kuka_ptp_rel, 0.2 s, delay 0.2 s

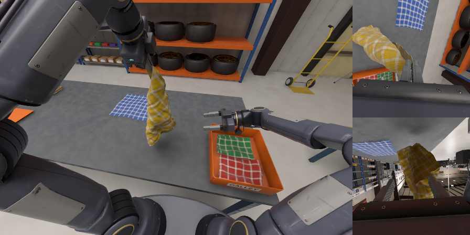R joints 18 27 18 98 48 67 -116, 469 -63 1044, 0 95 -31, -100 0 0, 77. L joints -39 4 0 64 -35 93 -63, 429 171 1313, 57 0 -82, 82 3 57, 3. Torso joints 452. Base. Head 10 45. Camera 52 14 1469, 70 12 -71, 17 -98 0

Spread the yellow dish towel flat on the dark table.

L: PTP_REL {A1 0.40, A2 -0.18, A3 0.08, A4 0.00, A5 0.39, A6 -0.02, A7 -5.98}
L: GRIP(0.0)
